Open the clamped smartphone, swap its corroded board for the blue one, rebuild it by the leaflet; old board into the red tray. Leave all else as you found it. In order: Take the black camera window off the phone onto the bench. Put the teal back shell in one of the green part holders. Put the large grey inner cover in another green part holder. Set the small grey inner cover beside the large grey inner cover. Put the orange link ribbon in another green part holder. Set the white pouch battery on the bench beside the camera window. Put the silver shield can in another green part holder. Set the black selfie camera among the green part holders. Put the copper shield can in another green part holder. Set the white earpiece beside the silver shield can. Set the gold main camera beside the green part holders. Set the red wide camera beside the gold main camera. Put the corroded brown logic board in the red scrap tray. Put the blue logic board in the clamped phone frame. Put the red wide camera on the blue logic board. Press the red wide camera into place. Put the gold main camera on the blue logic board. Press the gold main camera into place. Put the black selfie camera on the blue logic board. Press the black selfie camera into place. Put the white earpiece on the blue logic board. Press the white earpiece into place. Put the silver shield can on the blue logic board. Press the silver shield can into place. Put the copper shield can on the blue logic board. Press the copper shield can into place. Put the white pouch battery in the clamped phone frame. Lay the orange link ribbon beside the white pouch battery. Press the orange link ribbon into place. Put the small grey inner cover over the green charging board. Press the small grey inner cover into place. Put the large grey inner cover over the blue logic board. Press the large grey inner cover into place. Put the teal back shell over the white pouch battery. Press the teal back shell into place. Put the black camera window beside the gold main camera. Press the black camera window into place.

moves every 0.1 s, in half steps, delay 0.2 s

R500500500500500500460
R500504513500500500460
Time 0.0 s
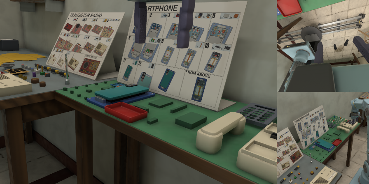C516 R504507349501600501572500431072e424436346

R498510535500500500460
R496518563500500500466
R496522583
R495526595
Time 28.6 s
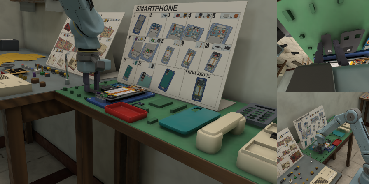C516 R463554432500600501570499571026e437448376

R498488501
R500486500503508501500
R502486499507518501490
R503486496509528500500
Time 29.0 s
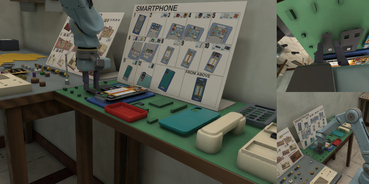C516 R463552432500600501571499571026e436447375

R506484495509534500500
R512484492512536501500
R513484486512536501500
R518486482512536501500
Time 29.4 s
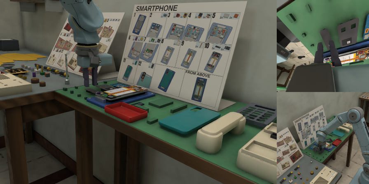C516 R464548431501600508584495554016e433444371

R522488482512536501500
R525492478512536501500
R524494476511536499500
R526494476511536499500
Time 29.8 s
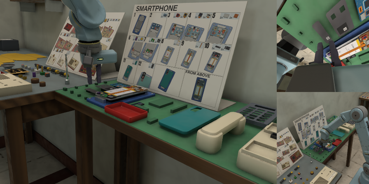C516 R468545428503599516596492528016e431442367

R527496477512536501500
R527498477512536501500
R525498478511536499500
R523498479511536499500
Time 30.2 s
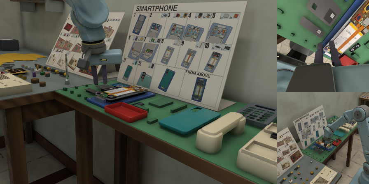C516 R474544422509597523600491500016e430441363

R519500481512536501500
R519502484512536501500
R517502485512534501500
R514504488511536499500
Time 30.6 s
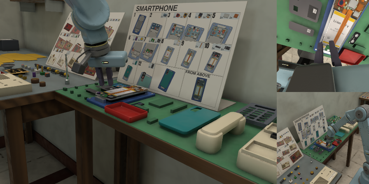C516 R479544418515595528596493472016e429440361

R514504488511536499500
R508506494512536501500
R507508492512536501500
R504508495509530500500
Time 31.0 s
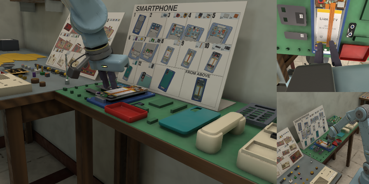C516 R482545416523592531585496447016e427439362

R501508497506522499500
R500504500504512500500
hold
hold
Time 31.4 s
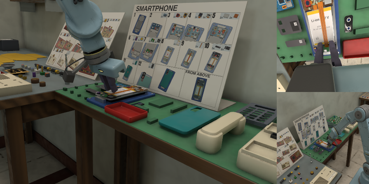C516 R483547415529590531572501431016e426439364

hold
R500506500
R500512500
R500512500
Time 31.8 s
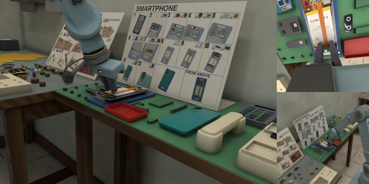C516 R483547415529590532572501431016e427439364

R500506500
hold
R502502499
R502502499500500500490
hold
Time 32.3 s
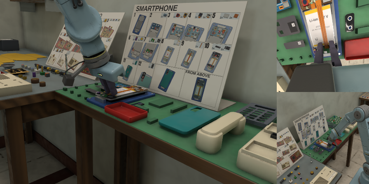C516 R483549415529590532572501431016e428440364

hold
hold
hold
hold
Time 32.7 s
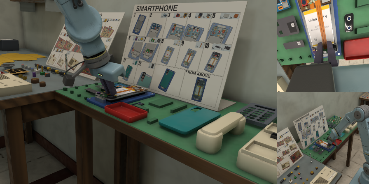C516 R483549414529590532572501431010e428440364

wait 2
R500498500
R500494500
R500490500
R502488499
R516488492
